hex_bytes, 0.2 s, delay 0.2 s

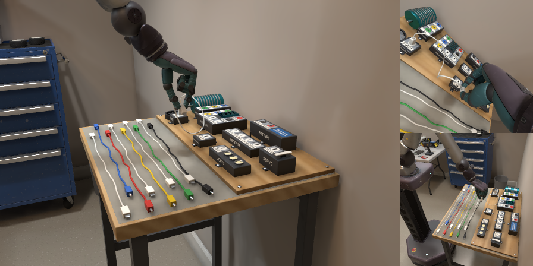R -50 248 899, 5 99 -10, 90 0 43, 0, tips 15 37 124, 19 59 126, 7 45 62, -10 43 56, -22 42 50. Base. Camera 1190, -1 34 94, 100 2 0

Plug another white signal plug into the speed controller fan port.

8D291C7D07F69C0813FFF8308038028047F57EE800800800800800800800800800800800800
